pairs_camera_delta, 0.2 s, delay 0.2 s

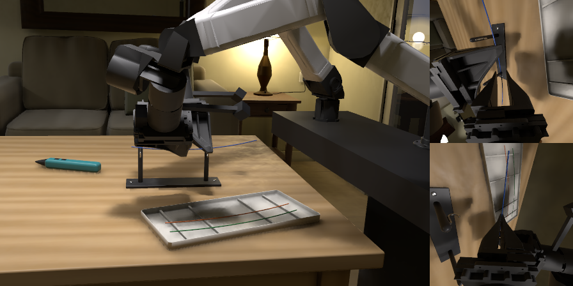R -12 9 900, 15 88 -46, 19 -48 -86, 1. L -60 9 882, -16 57 81, 12 82 -55, 20. Camera 329, 4 -97 -24

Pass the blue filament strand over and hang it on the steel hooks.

R: position x=-1 y=+0 z=+0 rotation rx=+0.3 ry=+0.1 rz=+0.1 grip=-1 | L: position x=+2 y=-3 z=-9 rotation rx=-0.1 ry=+0.0 rz=-0.2
